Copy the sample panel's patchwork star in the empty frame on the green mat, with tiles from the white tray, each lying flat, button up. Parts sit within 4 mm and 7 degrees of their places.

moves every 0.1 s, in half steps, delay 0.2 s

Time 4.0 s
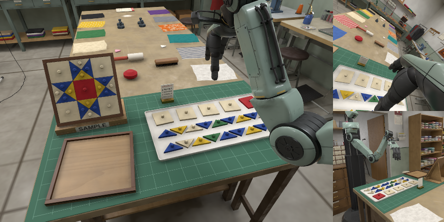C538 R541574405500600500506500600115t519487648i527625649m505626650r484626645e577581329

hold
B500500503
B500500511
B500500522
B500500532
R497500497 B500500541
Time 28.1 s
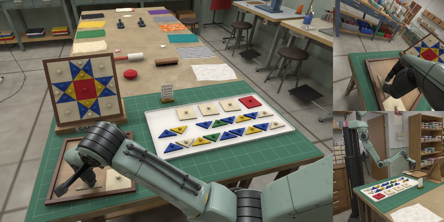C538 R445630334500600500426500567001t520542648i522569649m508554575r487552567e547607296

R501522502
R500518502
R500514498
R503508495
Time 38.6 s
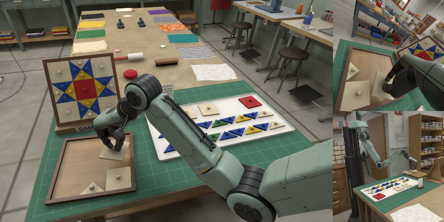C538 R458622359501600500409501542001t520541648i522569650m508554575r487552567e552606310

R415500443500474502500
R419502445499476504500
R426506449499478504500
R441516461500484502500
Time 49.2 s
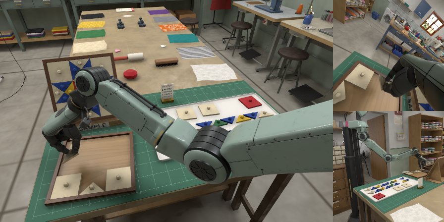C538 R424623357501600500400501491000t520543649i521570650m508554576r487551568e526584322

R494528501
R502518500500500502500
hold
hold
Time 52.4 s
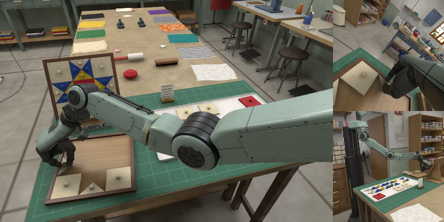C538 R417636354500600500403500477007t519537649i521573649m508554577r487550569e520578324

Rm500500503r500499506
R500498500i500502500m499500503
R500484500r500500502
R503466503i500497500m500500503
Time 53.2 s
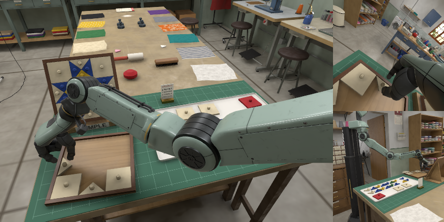C538 R419629356500600500402500479013t519534649i520581650m508552588r487548579e522580324

R590496555499520498500
R592500555498522500500
R594502555499522498500
R594500555500522498500
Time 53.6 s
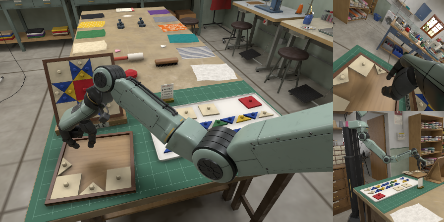C538 R436625365499600500400499493013t519534649i520579650m508552589r487548579e534590324

R594500555500522498500
R594502555499522498500
R593502557499522498500
R593502557500522498500
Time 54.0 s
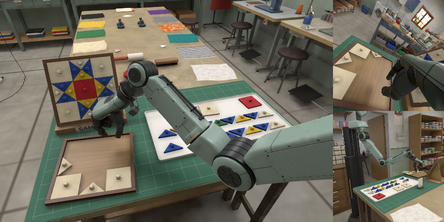C538 R457625377499600501400499510013t519534649i520579650m508552589r487548579e547598325

R594502555500522498500
R594500555500522498500
R594500555500522498500
R594502555499522498500
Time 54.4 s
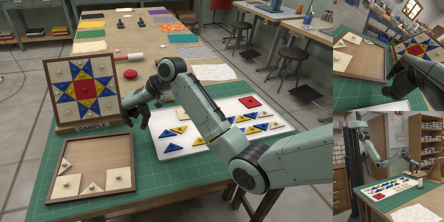C538 R478625389499600500404499526013t519534649i520579650m508552589r487548579e558603325

R593500557500522498500
R592500555500522498500
R592500555500522500500
R592500555500522500500
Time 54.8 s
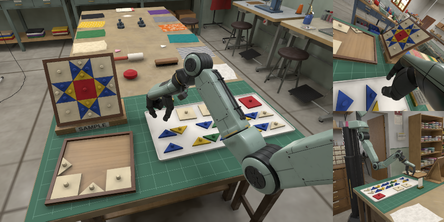C538 R499625402500600500409500542013t519534649i520579650m508552589r487548579e567605326

R592500555500522498500
R592500555500522498500
R592500555500522498500
R592500553500522498500
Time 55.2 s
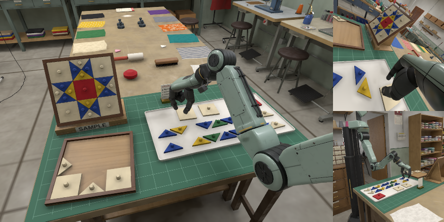C538 R520625414499600500418499557013t519534649i520579650m508552589r487548579e575606328

R588504552500522498500
R579508548500520498500
R561516537500514498500
R543526525500510500500
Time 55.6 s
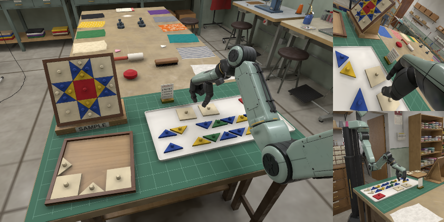C538 R540625426500600500429500570013t519534649i520579650m508552589r487548579e581605332

R521530513502506500500
R507528504502502499500
R500518498
R499506498
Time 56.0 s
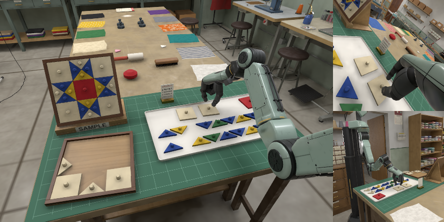C538 R551630432499600500435500576013t519534649i520579650m508552589r487548579e585605333

hold
hold
hold
hold
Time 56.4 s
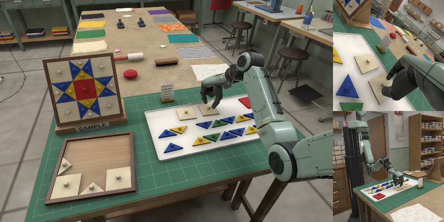C538 R551633432500600500435500576013t519534649i520579650m508552589r487548579e585605332

hold
R498510500t500504500i500496500
R498520500t500506500i501495500
R499518498t500506500i501494500
R500512498t500506500i501494500
R500506500t500505500i500495500
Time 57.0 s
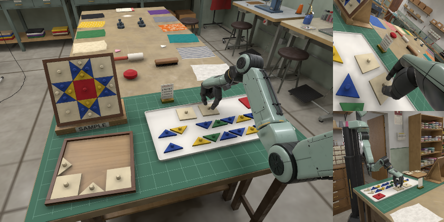C538 R551635432500600500435500576008t519537649i521576650m508552589r487548579e585606331

Rt500506500
Rt500504499i500496499
R500500500t500507497i501493497m500500497r500500498
R500488500t501510496i502489496m500499496r500500496
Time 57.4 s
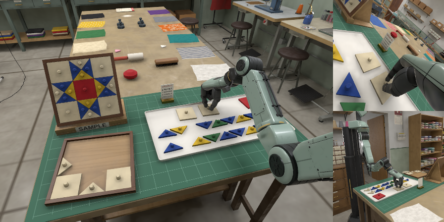C538 R550636431500600500435500576001t519542650i521571651m508553589r487548579e585606331

R500474500m500500496
R494458499t501511497m500500496r500500497
R485448492m500500496r500500497
R461452482m500500496r500500497
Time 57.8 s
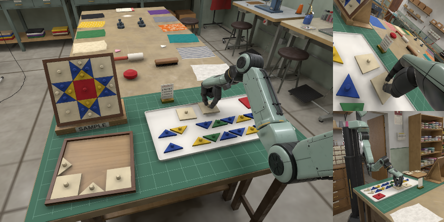C538 R550633431500600500435500576000t519542649i522570650m508552585r487549576e585606331

R435464470m500500496r500501497
R416478463498502500500m500500496r500501497
R407492457
R406498457m500501497r500501497
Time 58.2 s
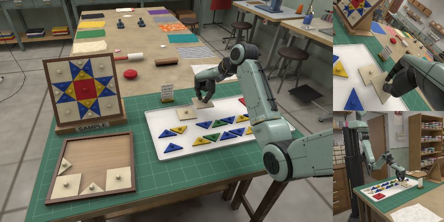C538 R540623427500600500436500577000t519542649i522570650m508553580r487549572e581605332

R406498457
R406500457
R406500457m500501499r500502499
R406500457500502502500
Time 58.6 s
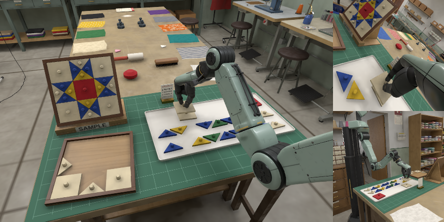C538 R518622417500600500436500577000t519542649i522570650m508554577r487550569e573606328

R405498459
R405500459
R407500457
R407500457
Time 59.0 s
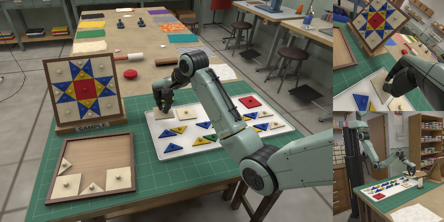C538 R497622408500600500437500578001t519542649i522570650m508554576r487552568e564605325

R406498457502502500500
R406500457
R406498457
R407498457
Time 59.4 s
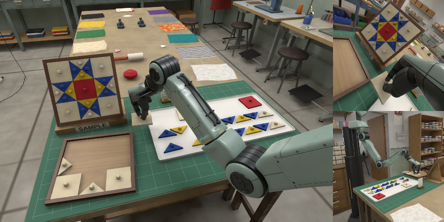C538 R476623398500600500438500578001t519542649i522570650m508554576r487552568e554602323

R407498457
R406500457500502502500
R406500457
R406500457
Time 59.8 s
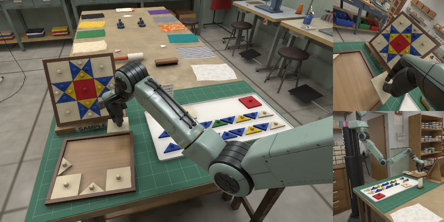C538 R455622389500600500438500578001t519542649i522570650m508554576r487552568e543597321

R407498457
R413500460
R422506465501502502500
R439516471
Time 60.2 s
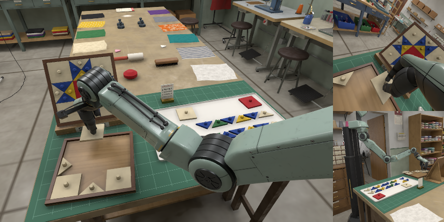C538 R433623380500600499438501579001t519542649i522570650m508554576r487552568e530589319

R460526480
R480528491
R496526499
R501516502
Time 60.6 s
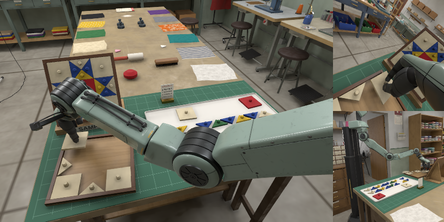C538 R421627374500600500439500579001t519542649i522570650m508554576r487552568e521582317

R501504502500500500500
hold
hold
Rt502510497
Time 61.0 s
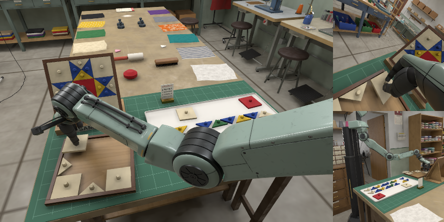C538 R421630374500600500439500579001t519542649i522570650m508554576r487552568e521582317

hold
hold
R500510498
R502522499500498500500
R502524500
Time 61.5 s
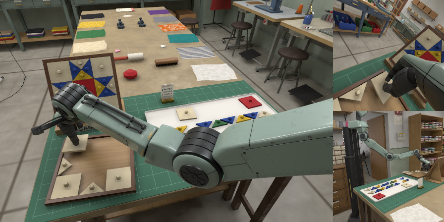C538 R421630374500600500439500579001t520542649i522570650m508554576r487552568e521582317

R500520500
R496512501
R494508501
R491504502
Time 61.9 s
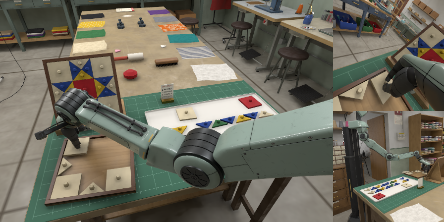C538 R421634374500600500439500579001t520542649i522570650m508554576r487552568e521583317

R493502502
R496502501
hold
R500502500
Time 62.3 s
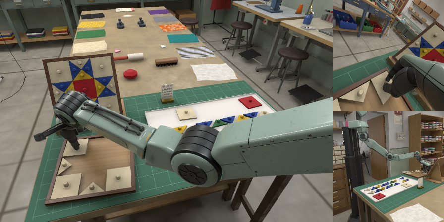C538 R420636375500600500439500579001t520542649i522570650m508554576r487552568e520581317

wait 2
Rt501508498i501493498
Rt500503499i500497499
Rt500499500i500501500
hold
Rt500499500i500501500
Ri500501500
Rt500497500i499503500
Rt501492500i499508500m500498503r500498503
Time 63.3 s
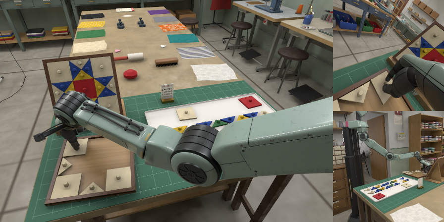C538 R419636375500600500439500579004t519540649i522572650m508554576r487552568e520581317

Rt501492500i499509500m500499504r500497507
Rt500493500i499508500m500499509r500497508
R500498500i499505500m500500506r500499507
R500484500r500499505
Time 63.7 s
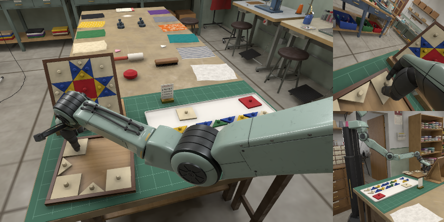C538 R419636375500600500439500579013t520533649i521579650m508553579r487549573e520581317

R504466501t500501500i500498500m499500506
R523454506500504500500t500505499m499500505
R546456513500510500500t500509499i500494499m500500501r500501498
R570468519500514500500t500501500i500499500m500500501r500500501
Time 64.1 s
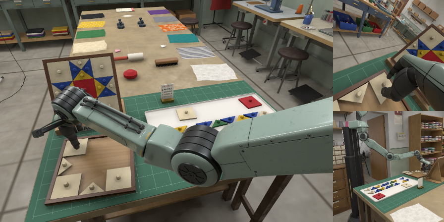C538 R420631375500600500439500579016t520532649i520582650m508552588r487548579e520581317

R589482523500518498500t500499500i500499500r500500501
R598494528499520498500t500502499i500496499m500500499r500499500
R600500528499520498500t500499500i500499500m500500501r500500501
R604502529499520498500t500501500i500499500m500500501r500501500
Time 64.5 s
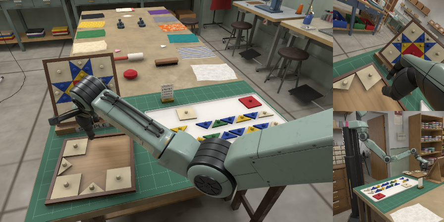C538 R437625379499600501449499586011t520535648i520579650m508552589r487548579e529590316

R605502527499520498500t500504499i500496499m500500498r500501498
R603500527500522498500t501508498i501492498m500500496r500500496
R605500527500522498500t500497501i500502501m500500501r500499501
R605502527499520498500
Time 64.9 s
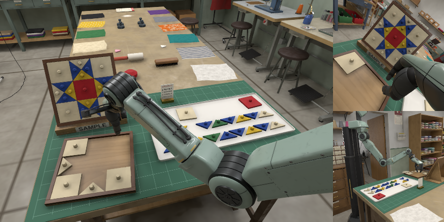C538 R460625385499600500462500593006t520539647i521575649m508552587r487549578e541599315

R602502529499520498500r500500503
R602502529500522498500
R602502529500522498500
R604500529499520498500
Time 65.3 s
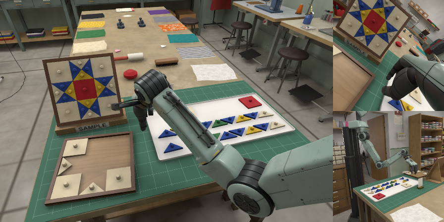C538 R483625391499600500478500597011t520535649i521578650m508552589r487548580e553605314

R605500527499520498500
R603500527500522498500
R605502527500522498500
R604500529500522498500
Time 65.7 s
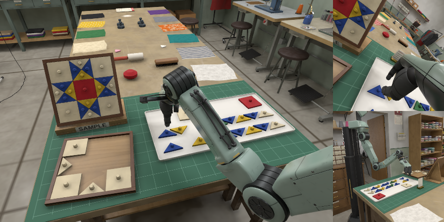C538 R506625396499600500493500600012t520535649i521578650m508552589r487548580e563610312

R602500529500520498500
R602500529499520498500
R603500527499522498500
R603500527500522498500
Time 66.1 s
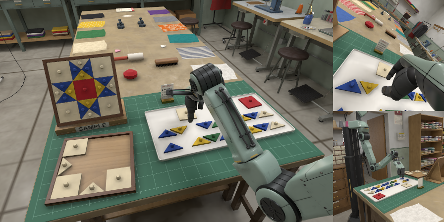C538 R529625402499600500509500600012t520535649i521578650m508552589r487548580e572612311

R603500527500520498500
R603500527500520498500
R602500529500522498500
R602500529500522498500
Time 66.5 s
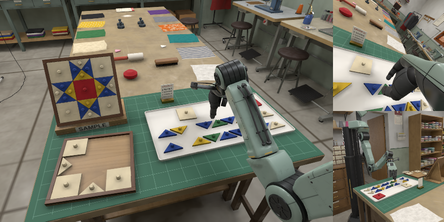C538 R552625408499600499525501597012t520535649i521578650m508552589r487548580e578613311

R600500528500520498500
R600500528502520499500
R603500527502520499500
R601500526500520498500
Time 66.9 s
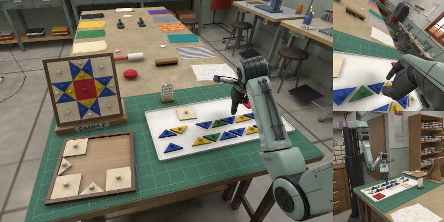C538 R575625414499600500540501592012t520535649i521578650m508552589r487548580e583613313

R601500526500522498500
R595502525500520498500
R587506525500518498500
R568518518500514498500
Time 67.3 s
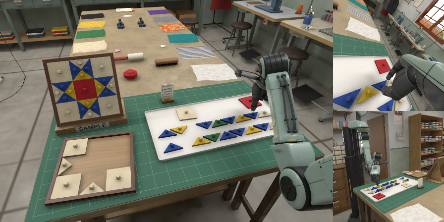C538 R598625420499600500554501584012t520535649i521578650m508552589r487548580e588612317

R546526513500510498500
R523530506
R506528501
R498516500
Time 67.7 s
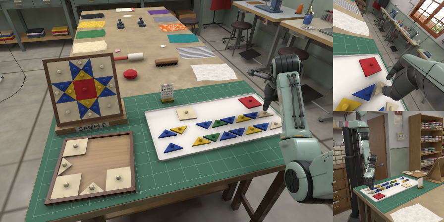C538 R611630423499600499562501579012t520535649i521578650m508552589r487548580e592611320

R498504500
hold
hold
hold
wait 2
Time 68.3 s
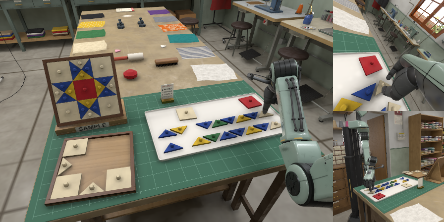C538 R611633423500600500562500579012t520535649i521578650m508552589r487548580e593611319

R500510500t500504500i500496500
R500520500t500505500i500495500
R500518500t500505500i501494500
R500512500t500504500i501494500
Rt500504500i501495500
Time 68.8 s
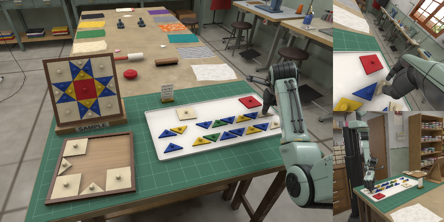C538 R611635423500600500562500579006t520538649i521575650m508552589r487548580e592612318

Rt499504500i500494500
Rt500502499i500497499
Rt501505498i501494497m500500498r500500498
R498488500t501510497i502491496m500500496r500500496
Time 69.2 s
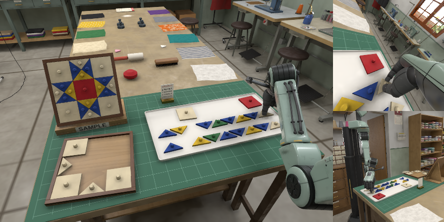C538 R611636423500600500562500579001t519541649i521570651m508552589r487548580e592612318

R498472500t501510497i502490497
R495456497500498500500i501491497m500500496r500500496
R483448492500496500500m500500496r500500497
R457454481500488500500m500500496r500500497
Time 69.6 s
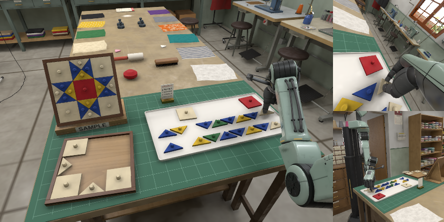C538 R611632423500600500562500579000t520542648i522570650m508552586r487548576e592611319

R431464471500480500500m500500496r500501497
R412480462500474500500
R405492461498472501500m500500496r500501497
R403498460498472501500
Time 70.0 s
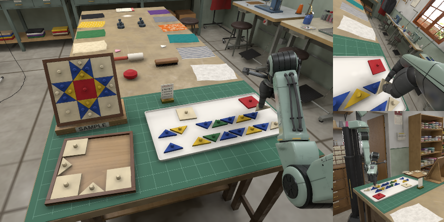C538 R600623419500600501552499585000t520542648i522570650m508553580r487549572e590612318

R403502458500470502500m500501497r500501497
R401502458500470502500
R401500458500472502500
R401500458498472501500m500501499r500501499
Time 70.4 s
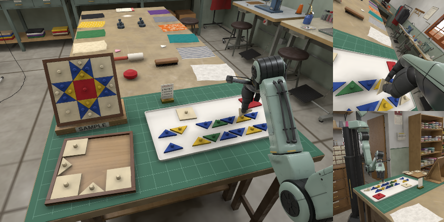C538 R578622409500600501532499595000t520542648i522570650m508553577r487550569e586614311

R401502460498470501500
R401502460500470502500
R403500458500470502500
R401500458500470502500
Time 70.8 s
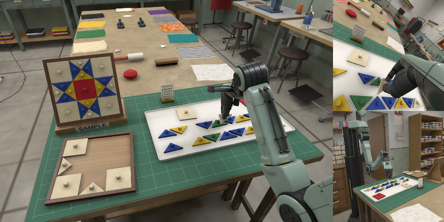C538 R556622401501600500511500599001t520542648i522570650m508554576r487551567e583615305

R401502458498472501500
R401502458498472501500
R401502460500470502500
R403500460500470502500
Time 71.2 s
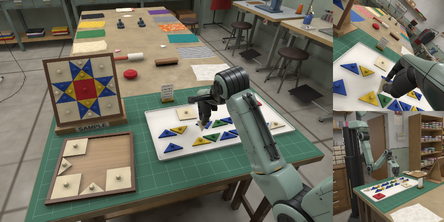C538 R534622391501600500489500599001t520542648i522570650m508554576r487551567e580615303

R401500458500470502500
R401500460500472502500
R401500460498472501500
R401500458498470501500
